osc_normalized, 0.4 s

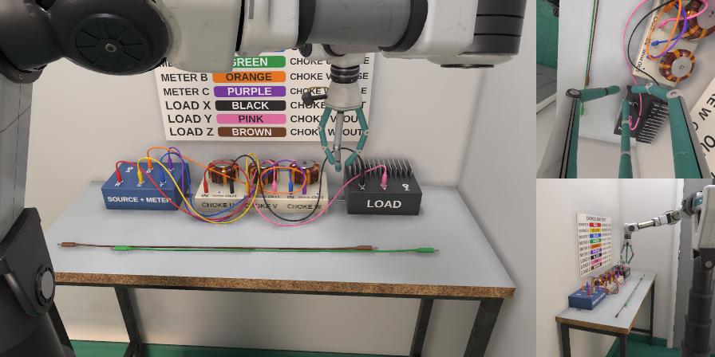R 446 -563 162, 4 -2 -100, 90 -42 4, 26, tips 0 -19 199, 17 10 199, -16 9 199. Base. Camera -384 -293 616, 86 -10 -50, -14 -99 -3

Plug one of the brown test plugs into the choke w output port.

[-0.028, 0.590, -0.036, 0.016, 0.032, -0.311, 0.70, 0.000, 0.000, 0.000, 0.000, 0.000, 0.000, 0.000, 0.000, 0.000, 0.000, 0.000, 0.000]
